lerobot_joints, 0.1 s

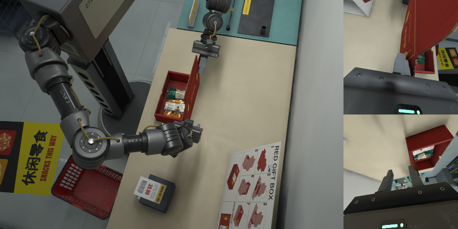R joints 83 37 -106 85 -44 25 44, 551 -167 171, -10 60 -79, -99 -15 1, 42. L joints 72 41 -102 110 -27 -4 65, 475 77 164, 11 -72 -69, -99 -15 0, 0. Torso joints 874. Base. Camera 775 -540 1288, -26 31 -91, 88 47 -9
{"right_j1.pos": 82.8, "right_j2.pos": 37.1, "right_j3.pos": -105.9, "right_j4.pos": 84.7, "right_j5.pos": -44.5, "right_j6.pos": 25.2, "right_j7.pos": 44.1, "right_grip.pos": 38, "left_j1.pos": 71.7, "left_j2.pos": 41.1, "left_j3.pos": -101.6, "left_j4.pos": 110.0, "left_j5.pos": -27.0, "left_j6.pos": -4.3, "left_j7.pos": 65.0, "left_grip.pos": 0, "t1.pos": 873.9, "forward.pos": 0.0, "left.pos": 0.0, "turn_left.pos": 0.0}

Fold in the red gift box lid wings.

{"right_j1.pos": 82.1, "right_j2.pos": 38.7, "right_j3.pos": -105.3, "right_j4.pos": 88.7, "right_j5.pos": -44.0, "right_j6.pos": 22.4, "right_j7.pos": 45.4, "right_grip.pos": 38, "left_j1.pos": 71.6, "left_j2.pos": 41.1, "left_j3.pos": -101.6, "left_j4.pos": 109.8, "left_j5.pos": -26.9, "left_j6.pos": -4.1, "left_j7.pos": 64.9, "left_grip.pos": 1, "t1.pos": 873.9, "forward.pos": 0.0, "left.pos": 0.0, "turn_left.pos": 0.0}
